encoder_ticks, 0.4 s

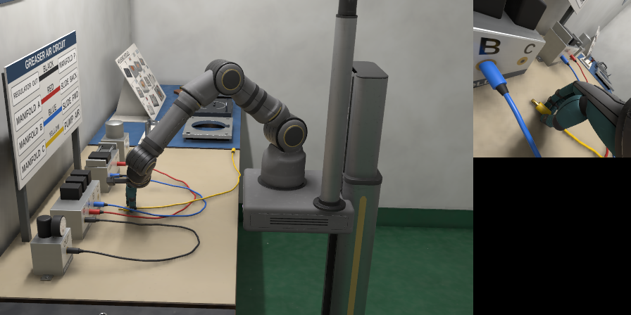R joints -24 41 5 94 -48 63 136, 497 107 832, 8 -1 -100, 23 -97 2, 9, tips 13 27 104, 20 50 105, 5 49 105. Torso joints 519. Base. Camera 195 1596 1558, 0 -94 -35, -100 -1 3
1775,2518,2109,3122,1501,2760,3600,9,13,27,104,20,50,105,5,49,105,519,0,0,2048

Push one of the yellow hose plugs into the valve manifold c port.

1783,2499,2114,3110,1521,2785,3576,0,15,50,95,18,39,101,5,40,100,519,0,0,2048
